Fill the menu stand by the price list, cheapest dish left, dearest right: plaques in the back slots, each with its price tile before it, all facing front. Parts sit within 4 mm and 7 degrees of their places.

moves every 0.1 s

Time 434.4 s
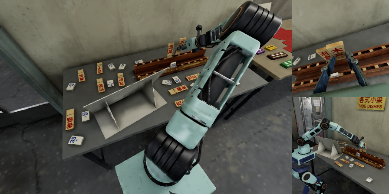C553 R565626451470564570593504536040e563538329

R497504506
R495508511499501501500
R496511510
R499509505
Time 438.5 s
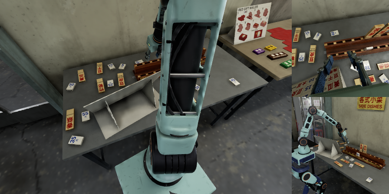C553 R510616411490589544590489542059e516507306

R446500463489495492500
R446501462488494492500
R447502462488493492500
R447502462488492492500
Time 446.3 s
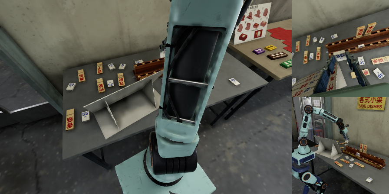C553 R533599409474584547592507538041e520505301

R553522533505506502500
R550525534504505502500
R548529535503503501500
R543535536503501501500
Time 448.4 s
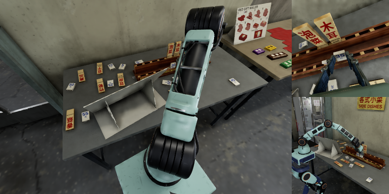C553 R569645442474580554594508534041e543542344

R502505505501500500500
R501505502506499499500
R500505497512499499500
R500507494514499500500
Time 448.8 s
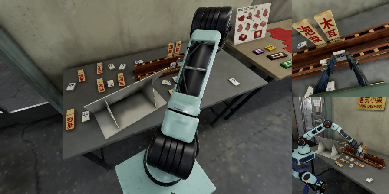C553 R569647442474574562594503535041e546542342

R500508494513499501500
R500508495509500501500
R500507496505500501500
R500506498502500501500
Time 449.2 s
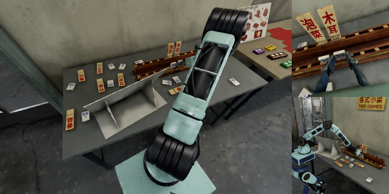C553 R569650440473565571593500536041e554542338

R500503499
R500502499
hold
hold
hold
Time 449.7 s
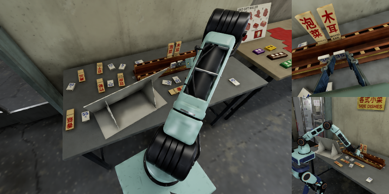C553 R569651440472565571593501536041e555542338

R500501500500500500510
R500501500500500500506
hold
hold
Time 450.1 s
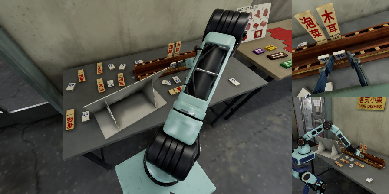C553 R569651440472565571593501536051e555542338

R500499499
R501498497
R503496494
R505492489
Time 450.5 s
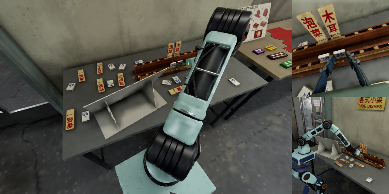C553 R570650438473565571593501535047e555541337

R506488484
R502482482
R496476481500500500512
R487468478
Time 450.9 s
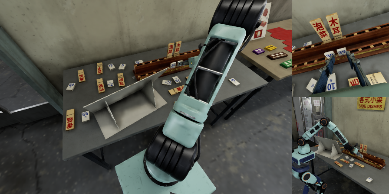C553 R570643431473565571594500535047e554533331

R482464476
R485472481500499499500
R492486489
R497495496
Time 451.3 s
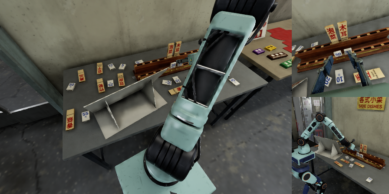C553 R565631423474565571594499535059e548523323

hold
hold
hold
hold
B504504497
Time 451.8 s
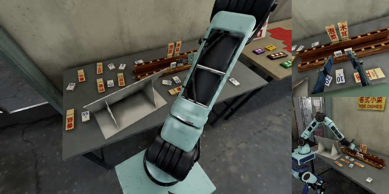C553 R564631423473565571593499536059e548522323

B511511492
B519519486
B525525482
B530529479
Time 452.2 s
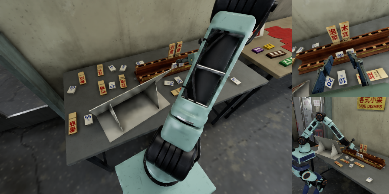C553 R564631423473565571593500536059e548522323

B533531476
B533531476
B531530477
B527527480
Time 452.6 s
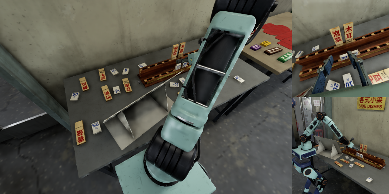C553 R564631423473565571593500536059e546522323

B521521485
B514514490
R501500500 B506506495
hold
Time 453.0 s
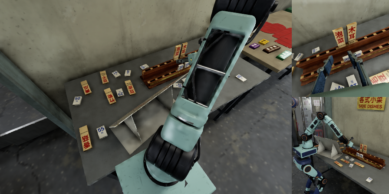C553 R565631423473565571593499536059e548522322

hold
hold
hold
R501500499
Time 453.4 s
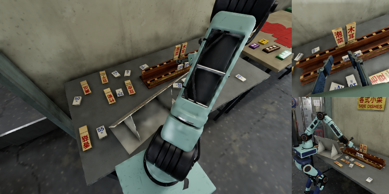C553 R565631423473565571593499536059e548522323

R504501496501500500500
R516508484503498500500
R527519470506496500500
R531532461508494502500
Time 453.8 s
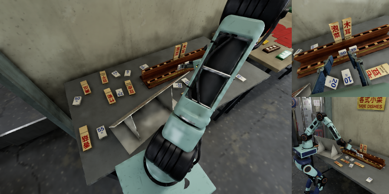C553 R572636414470560574592497539059e554524322

R526541460509492505500
R517538470506494505500
R510529481502496503500
R503516492
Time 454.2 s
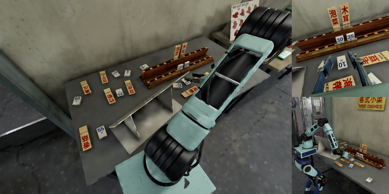C553 R579651402461553575589499547059e570537323

R501508497
hold
hold
hold
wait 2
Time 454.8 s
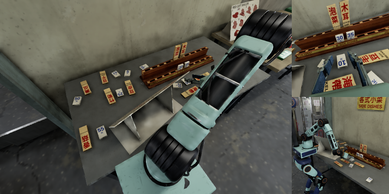C553 R579652402461553575589499547059e570538323

R499510500500501501500
R497519499
R498522499
R499519500
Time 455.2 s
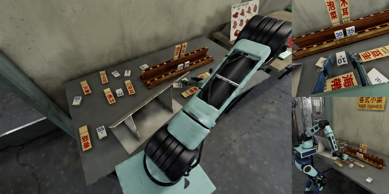C553 R578657402461553575589500546059e573543325

R500514500
R500508500
R500503500
hold
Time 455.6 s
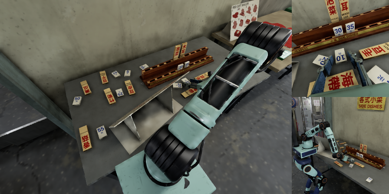C553 R578662402461553576589500546059e574546326

hold
R499500500500500500471
hold
R500500500
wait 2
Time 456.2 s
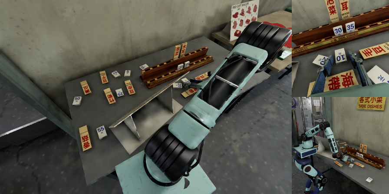C553 R578662402461553576589500546057e574546326

hold
hold
hold
hold
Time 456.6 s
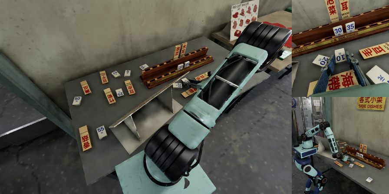C553 R578662402461553576589500546041e574546326

hold
hold
hold
R500497500
R500492500
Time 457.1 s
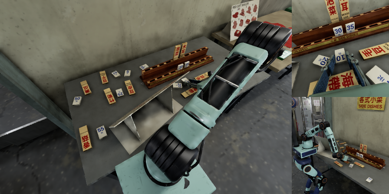C553 R578661402461553576589500546040e574546326

R500482501498500500500
R499474502496500500500
R498471504488502500500
R498473505480505499500
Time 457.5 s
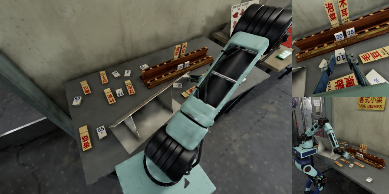C553 R578652403462559571590504544040e567536324

R499478507478511498500
R501484507479517498500
R501488504481521500500
R500490502483522501500
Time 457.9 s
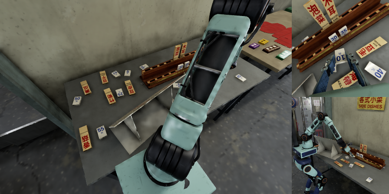C553 R578644405477580556597514520040e549525325

R497491501485522501500
R495492500486522502500
R493493498487522503500
R491493496487523504500
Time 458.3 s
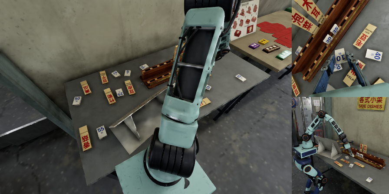C553 R576640404492591541596518480040e534521327

R488494495487524504500
R485494495487525505500
R481494494487527507500e466506510
R478493493487529508500
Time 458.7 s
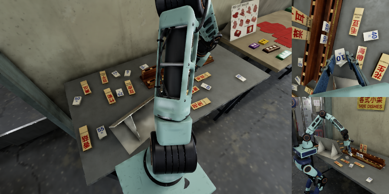C553 R569637402497597526579518442040e520522330

R472493493488532509500
R469493493488534510500
R464493494489537511500
R460493496490539512500
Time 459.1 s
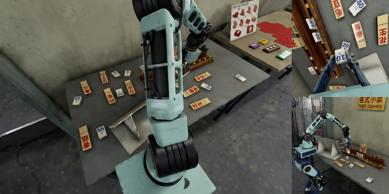C553 R554634400492599512536514408040e509524332

R457493498491540513500
R456494499493540514500e481502498
R456495502495541514500
R458496504496541513500
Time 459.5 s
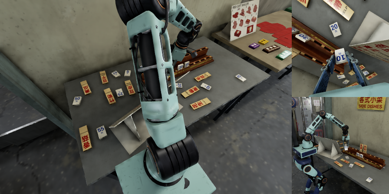C553 R536631400480597512475506403040e500525331

R459498505496542513500
R461501505497542512500
R467507504497541509500e477498488
R472512503497537506500e475502491
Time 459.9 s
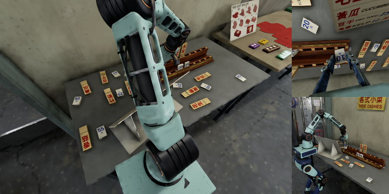C553 R520633402476594522423495436041e492523326

R480516503498526504500e481505496
R489516503499515502500
R496511502499507501500
R498506501
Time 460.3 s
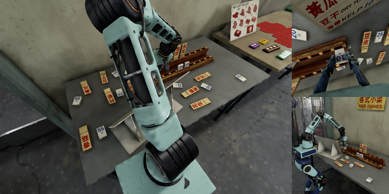C553 R516639403478594525412492454040e486525326

hold
hold
hold
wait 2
R501505500
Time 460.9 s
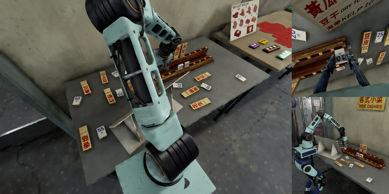C553 R515639403478594525412492453040e486526326

R502511499
R501513499
R501510500
R501507503
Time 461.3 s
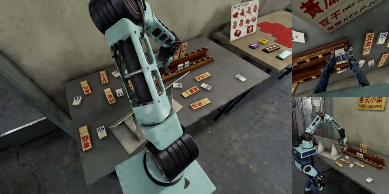C553 R516644403478594525412492453040e486528328

R501504506501500500500
R500504502507499501500
R500505497513499501500
R500507495515500502500
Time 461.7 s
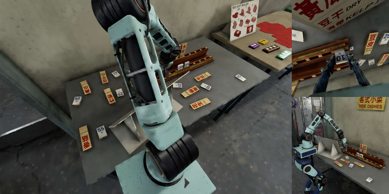C553 R516646403477590536412497452041e488526328

R501507495512500502500
R501507496509500502500
R501507497505500502500
R501506498
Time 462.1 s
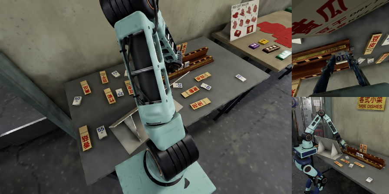C553 R517649401474585546412500452040e493524327

R500504499
hold
hold
hold
R500500500500500500510
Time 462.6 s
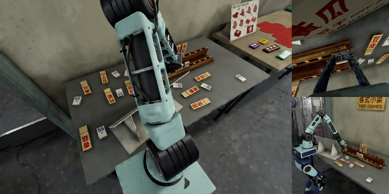C553 R517650401474585546413499452040e493524328

R501500500500500500506
hold
R500500500
R500499499
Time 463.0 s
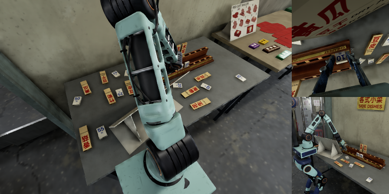C553 R517650401474585546413499451047e493524328

R501496497
R504492493
R507487488
R505481487501497500500
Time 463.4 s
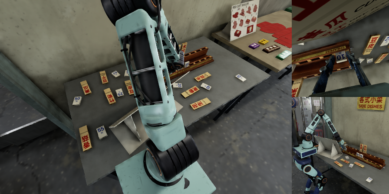C553 R518647398474585546413499452047e495521325

R498476489501490499500
R487475492501479497500e502488484
R475475493501467494500
R469480491500460491512
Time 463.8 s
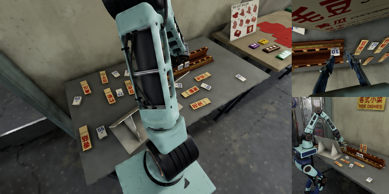C553 R513636394465585539431504428047e496515318

R468485489499458489500
R471491488499459488500
R473495488500459487500
R474498488502459486500e484502494
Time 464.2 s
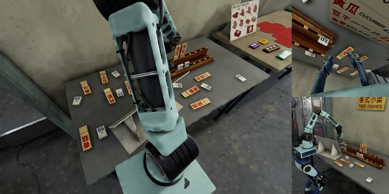C553 R502631389464592518480511403059e493515314

R475500488503459486500e483502492
R475502490505459486500e485501491
R476504492506459487500e486500489
R475506492507460488500
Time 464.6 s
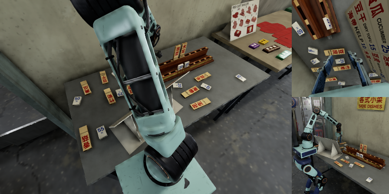C553 R491631385478597504543514411059e486515310

R475508493509460489500
R474510494510460490500
R472512496510459490500
R470515496510459492500
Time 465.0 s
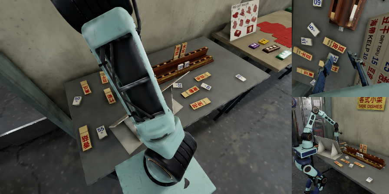C553 R478636382493599509592510461059e482514305

R468518495510459493500
R469523495508460494500
R469530493506461495500
R476532495503470497500
